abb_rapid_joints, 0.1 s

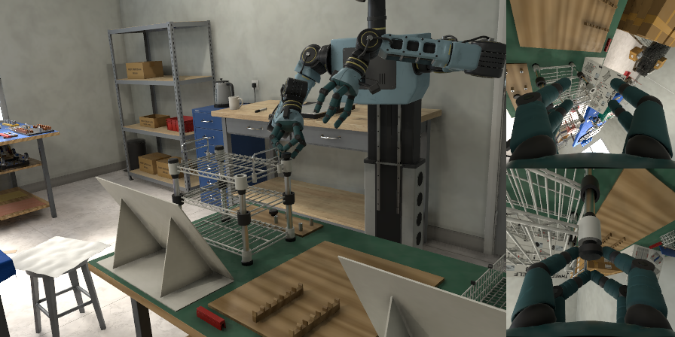R joints 26 20 -35 119 17 -90 -63, 523 -78 294, 61 20 -76, -30 95 0, 26, tips 19 -21 130, 19 21 131, -19 5 125, -19 -5 125. L joints 88 45 -78 109 68 -71 -109, 563 97 418, 55 -26 -79, 83 15 53, 54, tips 18 35 131, 19 -35 131, -19 -35 131, -19 35 131. Torso joints 826. Base. Camera 1654 733 627, -74 -62 -26, -62 78 -7
T_ROB_R: MoveAbsJ [25.8,19.9,-34.8,119.3,17.0,-89.6,-63.2], vmax, fine, tool0;
T_ROB_R: g_MoveTo 25.8;
T_ROB_R: Set_thumb [18.9,-20.7,129.6];
T_ROB_R: Set_index [18.6,21.3,130.7];
T_ROB_R: Set_middle [-18.6,5.3,125.2];
T_ROB_R: Set_ring [-18.6,-4.9,125.4];
T_ROB_L: MoveAbsJ [88.5,45.2,-77.9,109.5,68.4,-71.3,-109.4], vmax, fine, tool0;
T_ROB_L: g_MoveTo 53.9;
T_ROB_L: Set_thumb [18.2,35.0,131.4];
T_ROB_L: Set_index [18.6,-35.1,131.0];
T_ROB_L: Set_middle [-18.6,-35.1,130.9];
T_ROB_L: Set_ring [-18.6,35.3,131.3];
Set_torso [826.5];
Set_base [0.0,0.0,0.0];

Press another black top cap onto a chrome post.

T_ROB_R: MoveAbsJ [25.1,20.2,-35.1,118.8,16.6,-88.4,-63.2], vmax, fine, tool0;
T_ROB_R: g_MoveTo 11.0;
T_ROB_R: Set_thumb [18.8,3.9,118.7];
T_ROB_R: Set_index [18.6,-17.7,107.7];
T_ROB_R: Set_middle [-18.6,-14.0,111.9];
T_ROB_R: Set_ring [-18.6,14.8,112.9];
T_ROB_L: g_MoveTo 53.8;
T_ROB_L: Set_index [18.6,-35.0,131.2];
T_ROB_L: Set_middle [-18.6,-35.1,130.8];
T_ROB_L: Set_ring [-18.6,35.5,131.5];
Set_base [0.2,-0.2,0.0];
